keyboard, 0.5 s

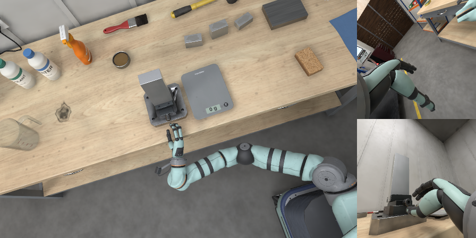R -183 1046 278, -40 17 90, 54 -75 39, 27, tips 12 19 104, 18 59 105, 3 59 105. L 138 968 -210, 0 100 0, 96 0 27, 81, tips 13 10 103, 18 -89 104, 3 -90 105. Camera 1105, -14 95 29, 99 14 0

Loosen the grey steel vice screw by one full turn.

R> a6 r2 w27
